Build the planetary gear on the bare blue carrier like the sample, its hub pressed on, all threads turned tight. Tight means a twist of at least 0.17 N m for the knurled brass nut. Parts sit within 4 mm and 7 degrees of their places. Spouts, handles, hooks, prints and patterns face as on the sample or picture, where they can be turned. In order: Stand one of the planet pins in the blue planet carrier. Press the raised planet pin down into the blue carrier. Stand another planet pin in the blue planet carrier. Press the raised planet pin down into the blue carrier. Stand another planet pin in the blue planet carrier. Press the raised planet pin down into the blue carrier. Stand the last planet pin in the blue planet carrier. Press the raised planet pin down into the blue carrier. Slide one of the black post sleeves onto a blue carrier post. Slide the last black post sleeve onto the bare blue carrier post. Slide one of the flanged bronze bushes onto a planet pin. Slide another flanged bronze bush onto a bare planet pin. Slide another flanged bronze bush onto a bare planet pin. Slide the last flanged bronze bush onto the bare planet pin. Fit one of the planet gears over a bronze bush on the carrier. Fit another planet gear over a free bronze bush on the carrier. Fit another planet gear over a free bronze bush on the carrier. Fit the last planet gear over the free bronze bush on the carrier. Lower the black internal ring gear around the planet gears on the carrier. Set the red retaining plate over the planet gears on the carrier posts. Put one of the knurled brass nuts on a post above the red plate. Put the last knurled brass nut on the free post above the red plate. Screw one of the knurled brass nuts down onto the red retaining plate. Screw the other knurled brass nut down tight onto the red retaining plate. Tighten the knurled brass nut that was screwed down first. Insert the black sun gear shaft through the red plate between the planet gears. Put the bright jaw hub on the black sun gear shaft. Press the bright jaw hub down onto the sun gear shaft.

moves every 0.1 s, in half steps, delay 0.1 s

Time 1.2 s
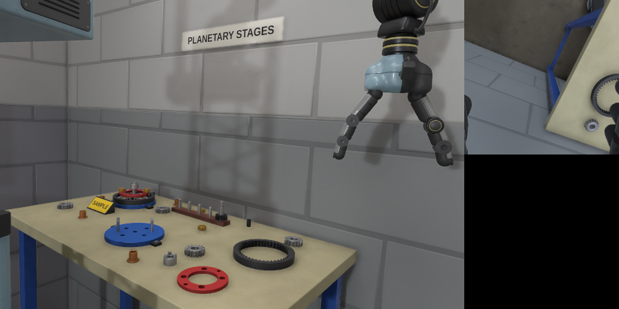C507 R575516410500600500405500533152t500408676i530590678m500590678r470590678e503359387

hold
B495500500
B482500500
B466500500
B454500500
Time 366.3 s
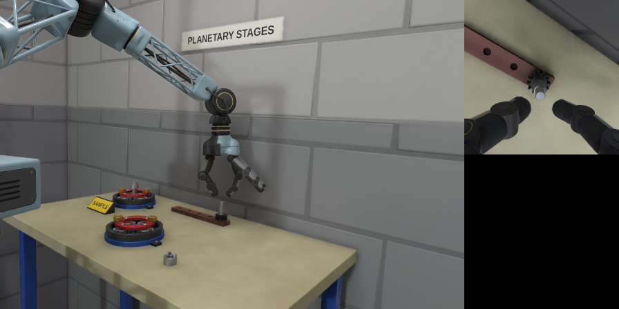C507 R495563518507600499598493484024t500476675i530625657m500523678r470625657e398439477

hold
hold
R500500500
R500502500
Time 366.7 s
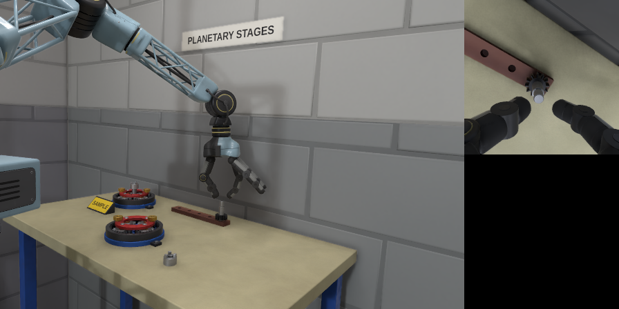C507 R495563518507600499598493484024t500476675i530625657m500523678r470625657e398439477

R499516501e498514507
R499528501
R499534501
R500528500t500501501m500498500
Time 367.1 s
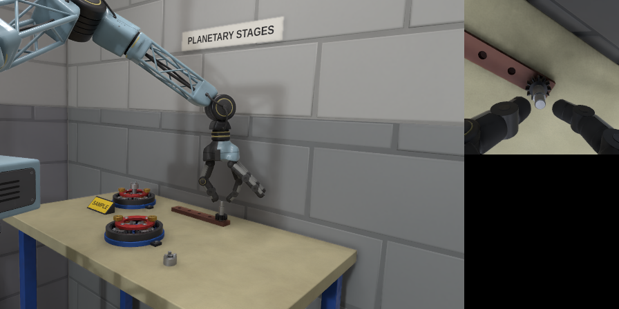C507 R495568519507600499598493484024t500476675i530625657m500523678r470625657e398443478

R499518499t500504501m500495500
R499508501t500504500m500495500
R500504500t500505500m500495500
Rt500506500m500495500
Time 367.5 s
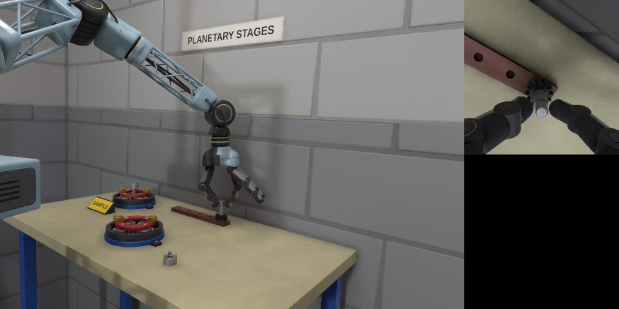C507 R495571519507600499598493484016t500479676i530625657m500518678r470625657e398444479

Rm500495500
Rt500505500m500495500
Rt500505498i500499500m500492497r500499501
Rt500513494i500496503m500479490r500494505
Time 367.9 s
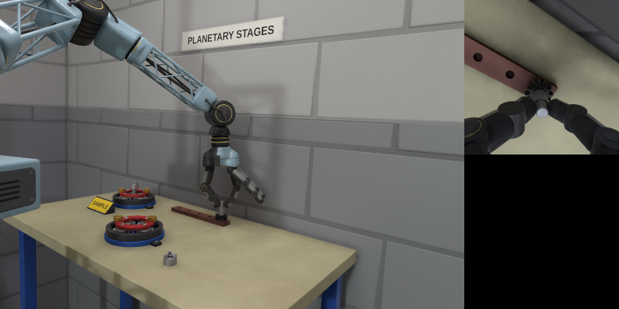C507 R495571519507600499598493484010t500482677i530624658m500515679r470625657e398444479

Rt500521490i500493506m500468482r500493506
Rt500522489i500492506m500466481r500492506
R500496500t500523489i500492506m500465481r500492506
R500492500i500492506r500492506
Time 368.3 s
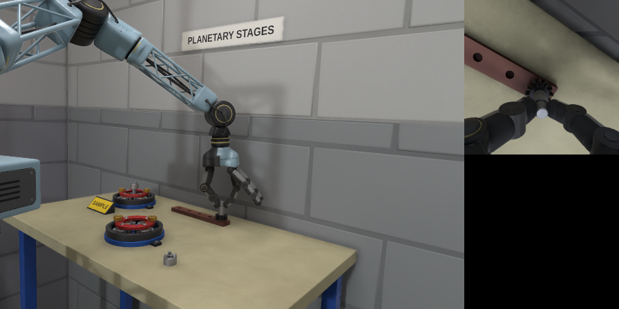C507 R495571519507600499598493484007t500484675i530615665m500514678r470616664e398444479

R500488500i500492505r500492505
R500486500i500492505r500492505
R500482500i500492505r500492505
R499474499i500492505r500492505
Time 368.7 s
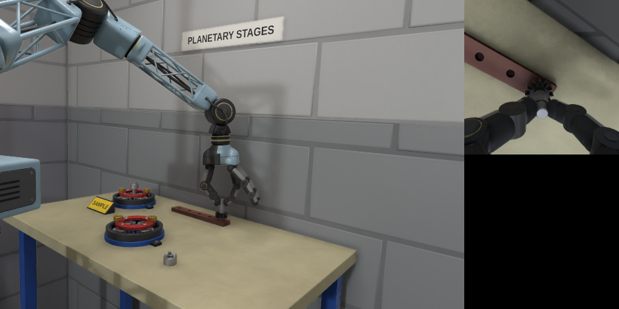C507 R495569519507600499598493484007t500484675i530607670m500514678r470607670e398443479

R494466497i500492505r500492505
R475462485500488500500i500493503r500493504e477464483
R452462471500476500500e462448473
R434464460499466501500e456436464
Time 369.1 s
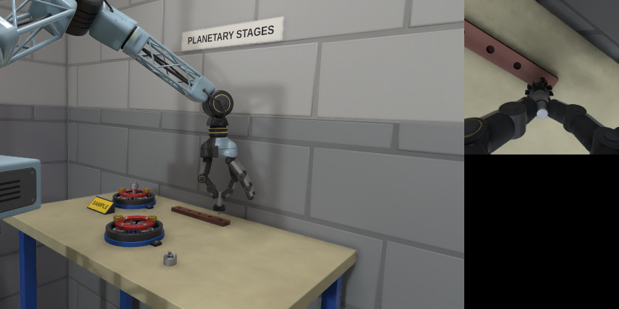C507 R490562516507600500599493492007t500484675i530597675m500514678r470598675e393435475

R427472456499462501500i500498501e456432459
R426478454499462501500e458434457
R426482454497462500500
R425482454497462500500
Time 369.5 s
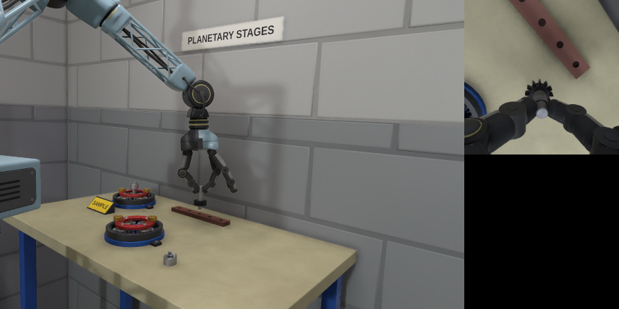C507 R475557506507600501598493520007t500484675i530595676m500514678r470597676e384421465

R424486456497460500500
R425486454499460501500
R426488454499462501500
R425490454497462500500e473452446
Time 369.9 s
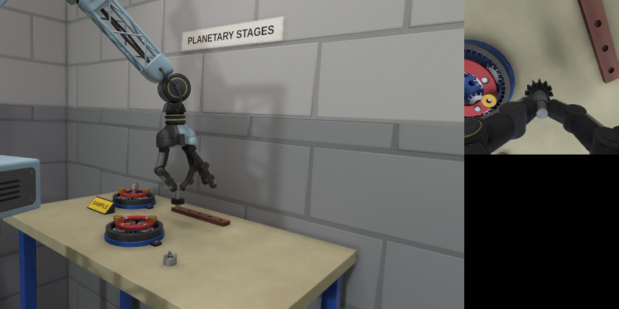C507 R459554497507600503588492547007t500484675i530595676m500514678r470597676e379407453

R426492454497462500500e473456446
R424492456497462500500e480458445
R427496456499462501500e485460448
R434512460499466501500e493472463
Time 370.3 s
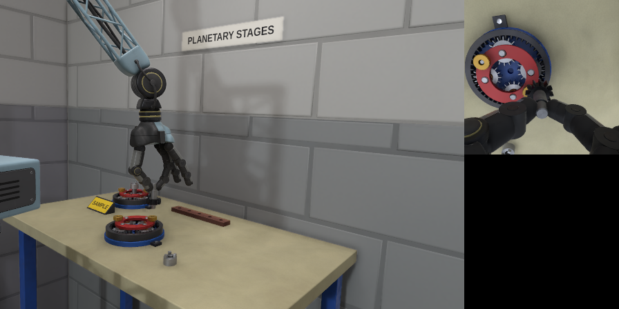C507 R443553487507600504571492570007t500484675i530595676m500514678r470597676e374398442

R446528468497472500500
R470544482497484500500
R490552493
R501546499
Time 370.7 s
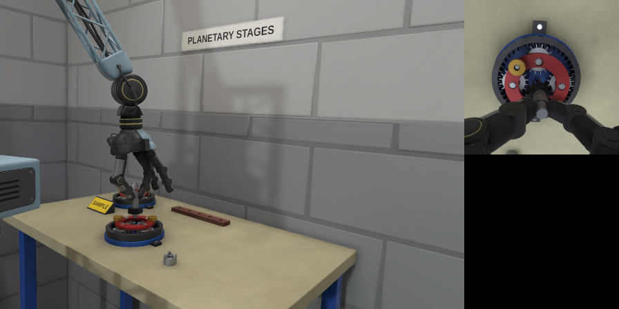C507 R436562483507600503561493579007t500484675i530595676m500514678r470597676e376398442

R500528500
R499510499
hold
hold
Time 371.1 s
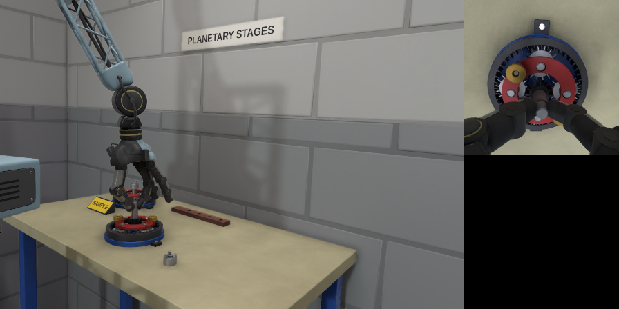C507 R436566483506600503562494578007t500484675i530595676m500514678r470597676e378400445

hold
hold
R500500500500498500500
R501504499500496500500
